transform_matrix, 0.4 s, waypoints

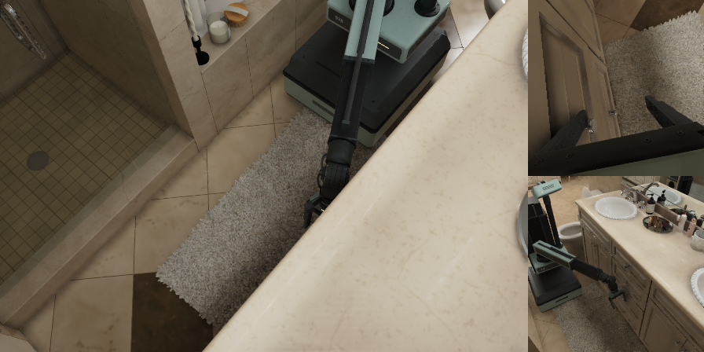R 816 386 74, 34 14 -93, 0 -99 -14, 110. Camera 1265 654 1576, -29 -32 -90, -66 75 -6
matrix: 0.941 0.005 0.340 0.816 -0.044 -0.990 0.137 0.386 0.337 -0.144 -0.930 0.074; gripper: 0.110

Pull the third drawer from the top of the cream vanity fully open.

matrix: 0.941 0.005 0.338 0.817 -0.043 -0.990 0.135 0.307 0.335 -0.142 -0.931 0.074
